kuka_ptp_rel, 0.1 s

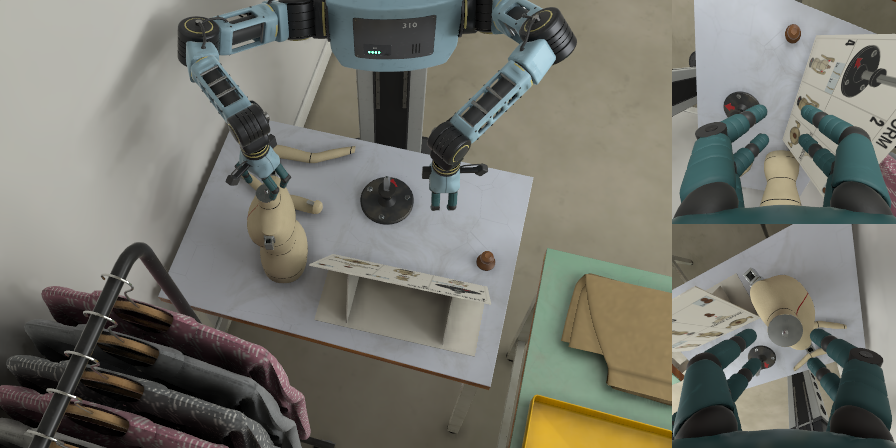R joints 125 53 -111 89 -70 99 -19, 495 -300 1133, -1 1 -100, -62 -79 0, 55, tips 19 -36 131, 19 35 131, -19 35 132, -19 -35 132. L joints 128 21 -127 88 -52 73 50, 502 99 1062, 0 0 -100, 100 1 0, 34, tips 19 25 131, 19 -25 131, -19 -25 131, -19 25 131. Torso joints 713. Base. Camera 1323 -46 2531, -46 -6 -89, -1 100 -6

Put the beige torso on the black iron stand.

R: PTP_REL {A1 -0.05, A2 -0.01, A3 0.00, A4 -0.01, A5 -0.02, A6 -0.04, A7 0.00}
R: GRIP(56.6)
L: GRIP(34.5)
